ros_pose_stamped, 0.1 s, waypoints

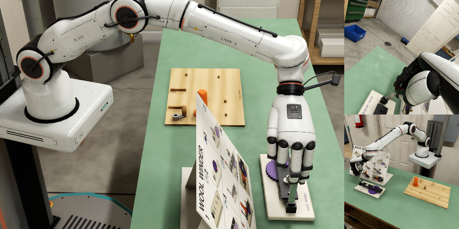R 835 -134 144, 4 -14 -99, 25 -96 15, 0, tips 21 54 176, 34 74 179, 8 76 177, -14 61 79, -31 59 72. Base. Camera 879 -1083 981, -29 76 -58, 94 34 -2
pose: {position: {x: 0.8350, y: -0.1337, z: 0.1442}, orientation: {x: 0.989, y: 0.128, z: 0.012, w: 0.074}}
gripper: {position: 0.0000}
thumb: {thumb_x: 0.0213, thumb_y: 0.0543, thumb_z: 0.1762}
index: {index_x: 0.0342, index_y: 0.0743, index_z: 0.1785}
middle: {middle_x: 0.0084, middle_y: 0.0761, middle_z: 0.1773}
ring: {ring_x: -0.0143, ring_y: 0.0607, ring_z: 0.0795}
little: {little_x: -0.0311, little_y: 0.0593, little_z: 0.0722}
base: {forward: 0.0000, left: 0.0000, turn_left: 0.000}

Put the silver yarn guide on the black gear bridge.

pose: {position: {x: 0.8355, y: -0.1341, z: 0.1370}, orientation: {x: 0.989, y: 0.124, z: 0.020, w: 0.074}}
gripper: {position: 0.0009}
thumb: {thumb_x: 0.0233, thumb_y: 0.0639, thumb_z: 0.1733}
index: {index_x: 0.0324, index_y: 0.0677, index_z: 0.1759}
middle: {middle_x: 0.0082, middle_y: 0.0725, middle_z: 0.1756}
ring: {ring_x: -0.0149, ring_y: 0.0605, ring_z: 0.0798}
little: {little_x: -0.0304, little_y: 0.0593, little_z: 0.0722}
base: {forward: 0.0005, left: 0.0010, turn_left: 0.000}
